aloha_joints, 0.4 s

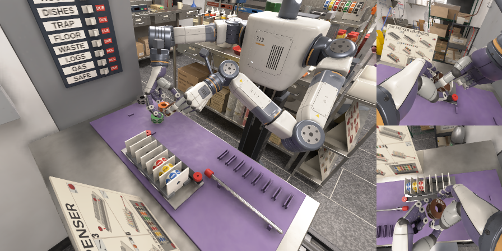R joints 83 39 -72 94 81 -78 93, 601 -90 202, -19 64 -75, 80 -33 -49, 73, tips 14 2 125, 24 90 125, 6 91 126, -10 40 61, -22 40 55. L joints 57 13 -63 110 2 -85 113, 593 -80 202, 48 -60 -64, -85 -49 -19, 34, tips 15 -13 125, 15 -80 125, 6 -44 65, -10 -41 58, -21 -40 53. Torso joints 722. Base. Camera 930 323 568, -55 -53 -65, -71 70 4
[0.990, 0.224, -1.107, 1.926, 0.032, -1.489, 1.980, 0.35, 0.015, -0.013, 0.125, 0.015, -0.080, 0.125, 0.006, -0.044, 0.065, -0.010, -0.041, 0.058, -0.021, -0.040, 0.053, 1.449, 0.688, -1.250, 1.637, 1.414, -1.358, 1.617, 0.76, 0.014, 0.002, 0.125, 0.024, 0.090, 0.125, 0.006, 0.091, 0.126, -0.010, 0.040, 0.061, -0.022, 0.040, 0.055, 0.722, 0.000, 0.000, 0.000]

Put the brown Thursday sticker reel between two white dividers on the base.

[1.021, 0.229, -1.098, 1.890, 0.101, -1.478, 1.916, 0.20, 0.016, -0.027, 0.123, 0.016, -0.066, 0.123, 0.006, -0.045, 0.063, -0.010, -0.041, 0.057, -0.021, -0.041, 0.052, 1.475, 0.751, -1.213, 1.614, 1.460, -1.390, 1.441, 0.76, 0.015, 0.003, 0.125, 0.024, 0.091, 0.125, 0.006, 0.090, 0.126, -0.010, 0.040, 0.063, -0.021, 0.039, 0.059, 0.722, 0.000, 0.000, 0.000]
